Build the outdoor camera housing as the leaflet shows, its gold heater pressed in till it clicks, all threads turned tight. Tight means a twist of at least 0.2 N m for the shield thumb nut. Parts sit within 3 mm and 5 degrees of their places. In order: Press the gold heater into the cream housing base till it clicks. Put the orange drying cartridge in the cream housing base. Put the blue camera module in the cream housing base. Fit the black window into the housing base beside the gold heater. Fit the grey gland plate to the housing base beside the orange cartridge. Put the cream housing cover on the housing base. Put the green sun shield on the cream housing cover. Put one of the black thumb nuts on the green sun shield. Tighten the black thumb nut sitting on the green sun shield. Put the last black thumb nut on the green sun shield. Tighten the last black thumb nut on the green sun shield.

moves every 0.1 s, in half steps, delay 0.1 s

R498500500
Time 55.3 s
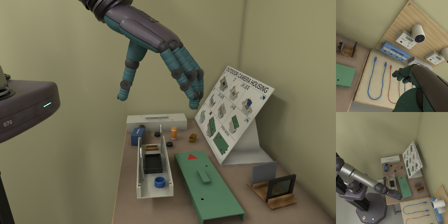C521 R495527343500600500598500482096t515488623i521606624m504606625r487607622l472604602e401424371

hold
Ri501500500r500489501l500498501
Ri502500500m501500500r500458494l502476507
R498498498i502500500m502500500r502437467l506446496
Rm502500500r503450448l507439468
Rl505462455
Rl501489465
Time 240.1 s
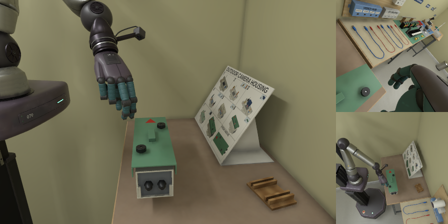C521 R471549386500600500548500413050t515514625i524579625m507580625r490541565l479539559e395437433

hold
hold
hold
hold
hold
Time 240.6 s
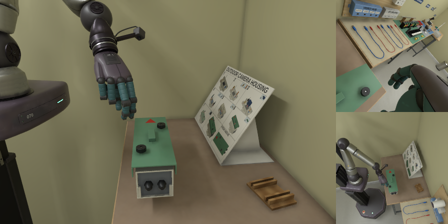C521 R471549386500600500548500413050t515514625i524579625m507580625r490540566l479539559e395437433

done
